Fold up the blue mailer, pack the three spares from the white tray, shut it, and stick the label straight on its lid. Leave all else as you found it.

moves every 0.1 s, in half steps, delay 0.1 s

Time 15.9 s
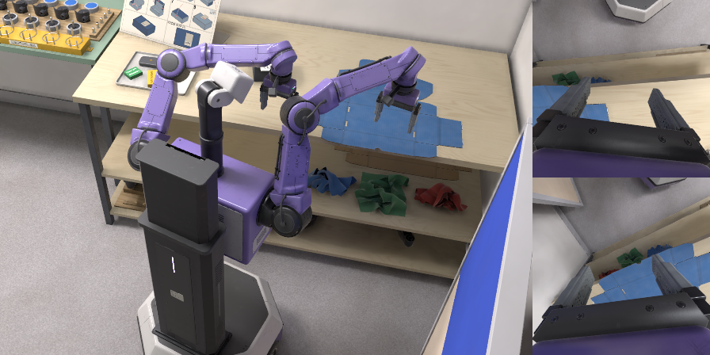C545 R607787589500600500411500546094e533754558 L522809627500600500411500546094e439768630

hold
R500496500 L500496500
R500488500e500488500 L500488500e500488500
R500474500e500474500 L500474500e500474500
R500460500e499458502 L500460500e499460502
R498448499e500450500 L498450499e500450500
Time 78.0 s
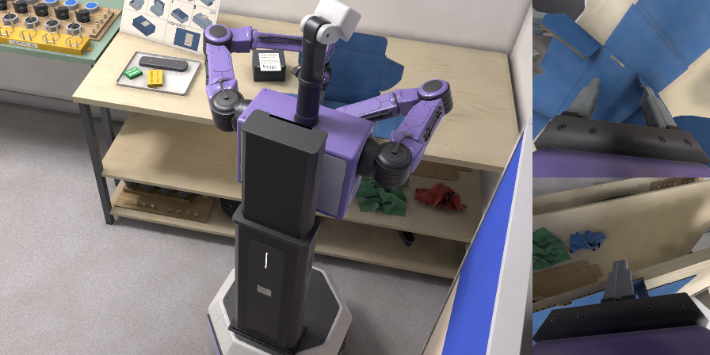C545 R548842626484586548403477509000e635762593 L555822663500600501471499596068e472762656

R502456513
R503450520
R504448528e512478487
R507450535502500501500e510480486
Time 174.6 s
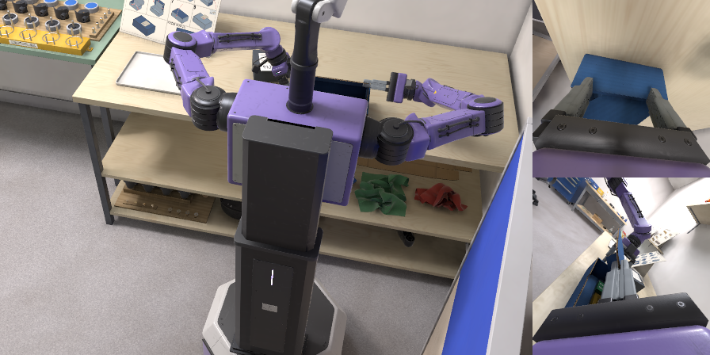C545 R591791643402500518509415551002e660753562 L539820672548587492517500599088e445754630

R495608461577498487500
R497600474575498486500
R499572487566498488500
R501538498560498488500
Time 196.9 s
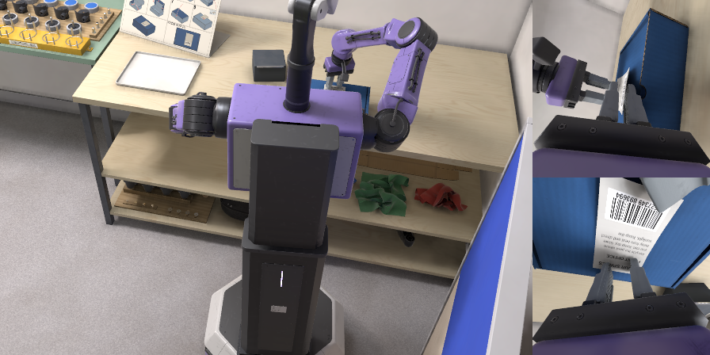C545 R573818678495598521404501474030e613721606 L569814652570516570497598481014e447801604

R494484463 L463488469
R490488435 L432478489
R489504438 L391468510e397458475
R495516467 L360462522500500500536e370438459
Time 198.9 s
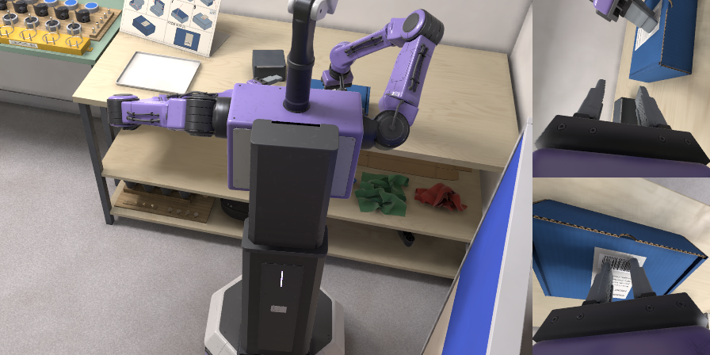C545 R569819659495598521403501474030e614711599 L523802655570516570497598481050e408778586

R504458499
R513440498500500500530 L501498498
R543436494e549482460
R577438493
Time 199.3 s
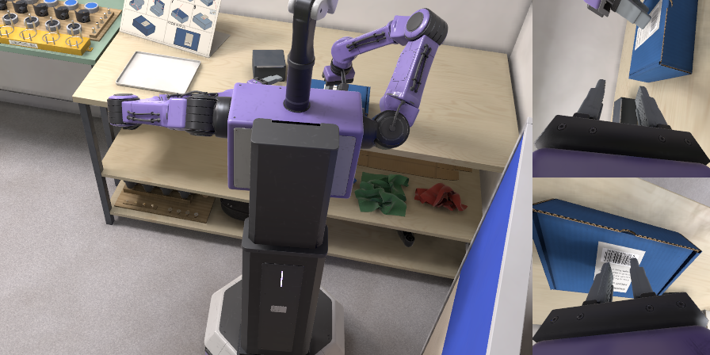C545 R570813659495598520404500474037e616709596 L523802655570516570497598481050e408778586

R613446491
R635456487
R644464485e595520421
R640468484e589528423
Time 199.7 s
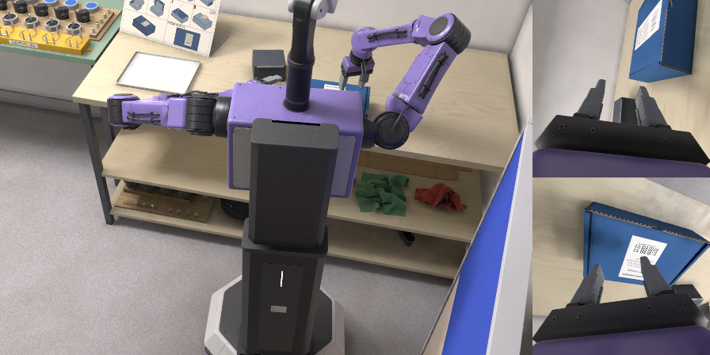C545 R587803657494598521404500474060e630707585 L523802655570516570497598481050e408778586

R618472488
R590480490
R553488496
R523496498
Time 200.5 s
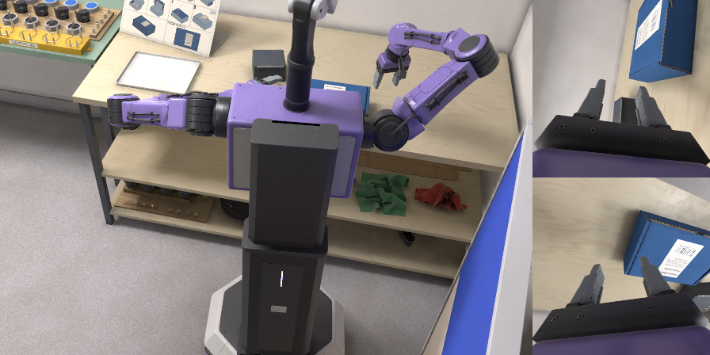C545 R612797655495598520404500474060e644712571 L523802655570516570497598481050e408778586

hold
hold
hold
hold
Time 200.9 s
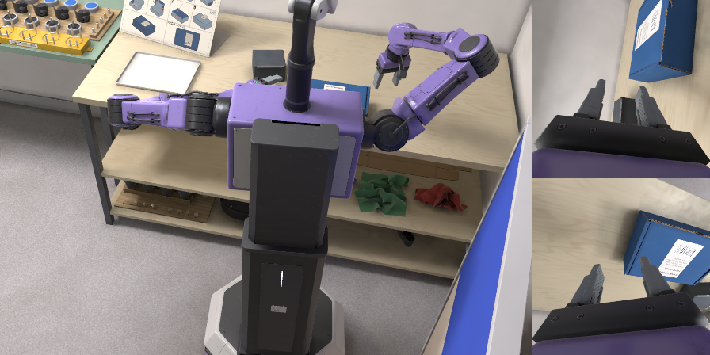C545 R612797655495598520404500474060e644712571 L523802655570516570497598481050e408778586

hold
hold
hold
hold
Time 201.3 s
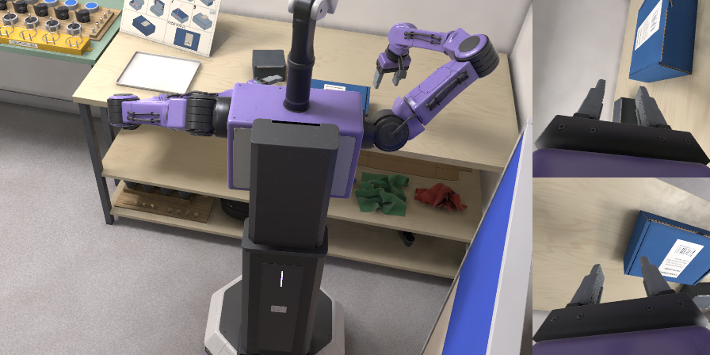C545 R612797655495598520404500474060e644712571 L523802655570516570497598481050e408778586

done
